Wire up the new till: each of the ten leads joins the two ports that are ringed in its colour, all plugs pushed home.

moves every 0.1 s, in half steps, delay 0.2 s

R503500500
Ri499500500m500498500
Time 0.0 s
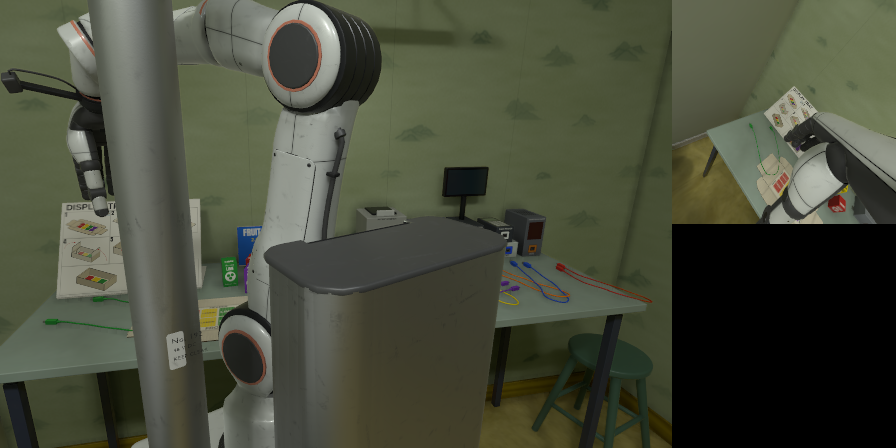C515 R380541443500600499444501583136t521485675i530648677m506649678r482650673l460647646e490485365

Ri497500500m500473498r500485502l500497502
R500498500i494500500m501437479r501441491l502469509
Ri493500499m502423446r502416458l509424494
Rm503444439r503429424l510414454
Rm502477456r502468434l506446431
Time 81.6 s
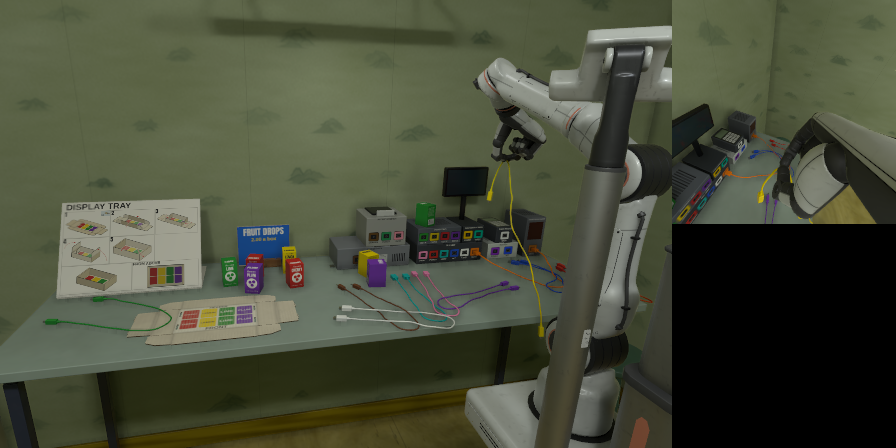C515 R621533558492591541598499521000t525556655i526574657m510564589r486561579l469559572e627523432

R426432506512490506500
R432436504511492504500
R441444505511492504500
R451454505511494504500
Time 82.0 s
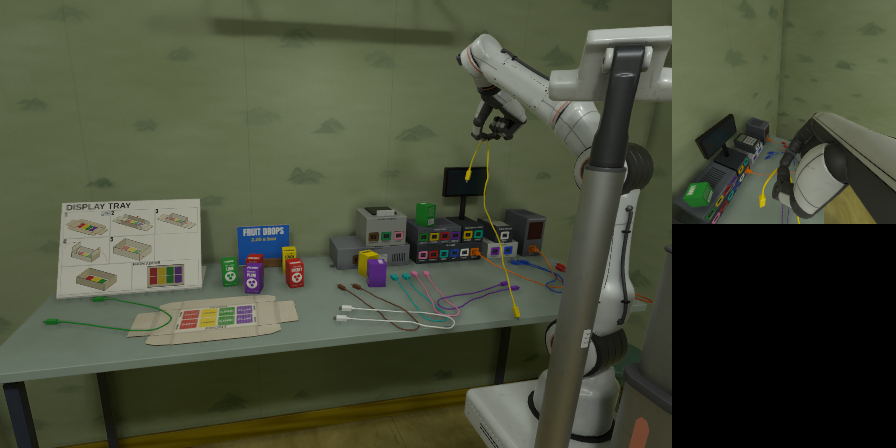C515 R605518560488587548597499525000t525556655i526574657m510564589r486561579l469559572e624523440

R464464502508496504500
R474474502507496502500
R487486502
R497496500501498502500
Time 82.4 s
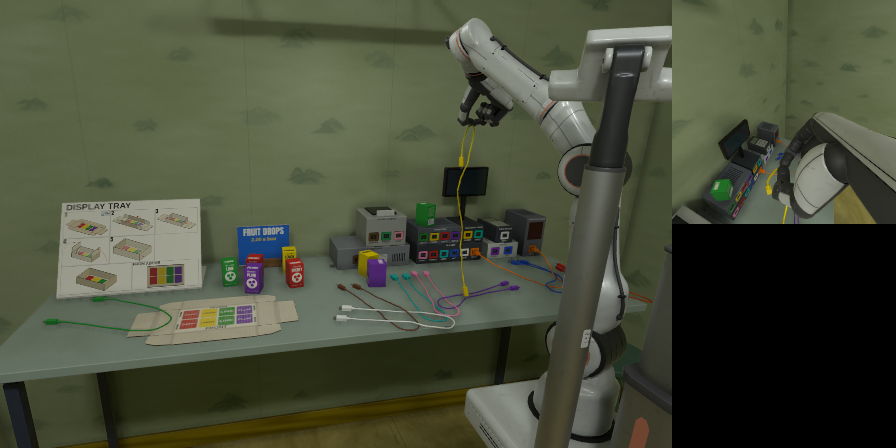C515 R595509561485584553596499528000t525556655i526574657m510564589r486561579l469559572e619523446

hold
hold
R502498499
hold
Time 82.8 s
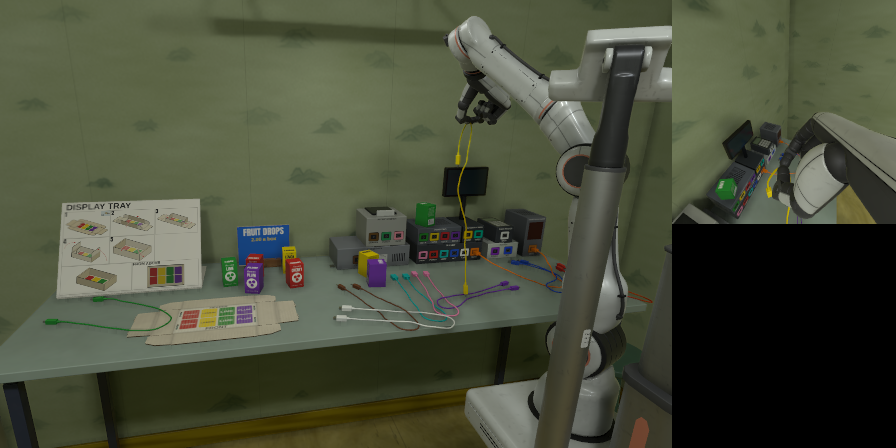C515 R594508561484583553596500529000t525556655i526574657m510564589r486561579l469559572e619523447

hold
hold
hold
hold
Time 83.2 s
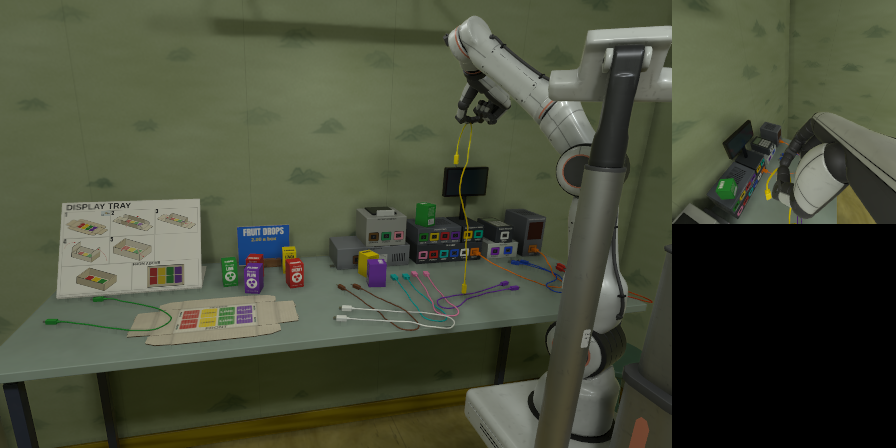C515 R594508561484583553596500529000t525556655i526574657m510564589r486561579l469559572e619523447

hold
hold
hold
hold
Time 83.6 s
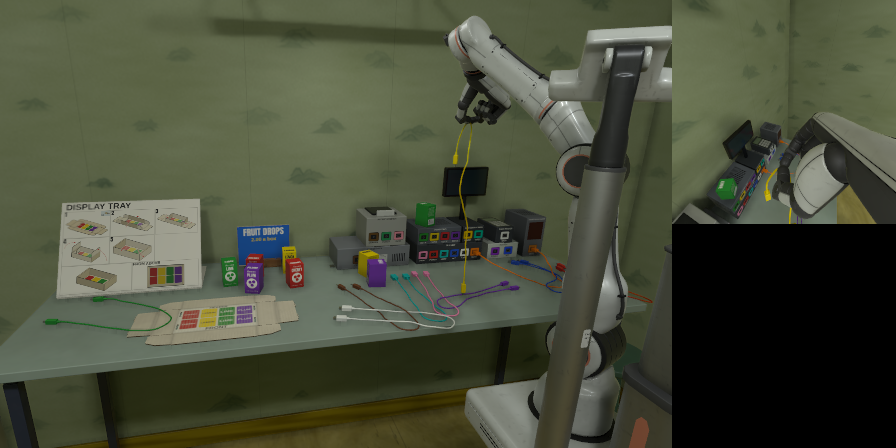C515 R594508561484583553596500529000t525556655i526574657m510564589r486561579l469559572e619523447

hold
hold
hold
hold
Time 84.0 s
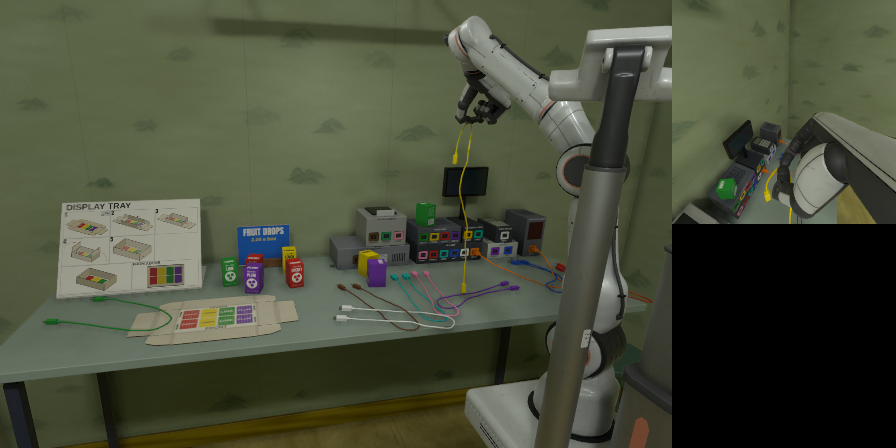C515 R594508561484583553596500529000t525556655i526574657m510564589r486561579l469559572e619523447

R505484496500498500500
R507470492500496500500
R509470483498496501500
R509480473497496500500t500509496i502491495
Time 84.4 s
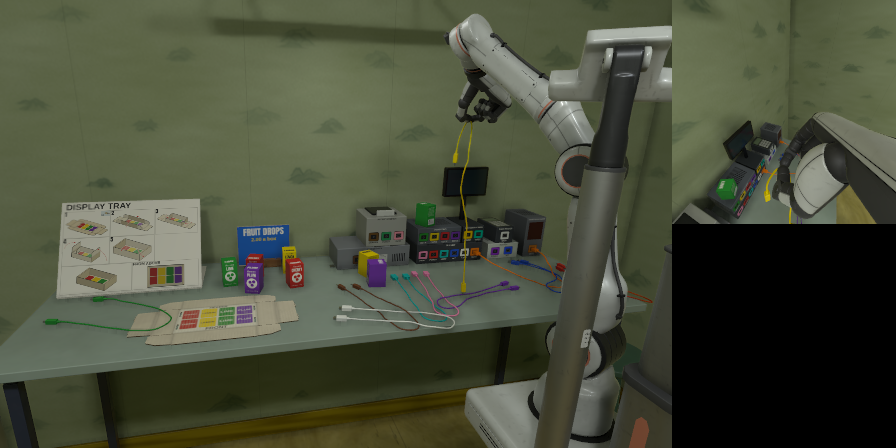C515 R594506561484583553595500530000t525556655i526574657m510564589r486561579l469559572e619523447

R510488467497494500500t500506497i501494496m500501499
R509494463497494500500t500505498i501495497
R511498462496496498500
R511500462496496498500t500506497i501494496
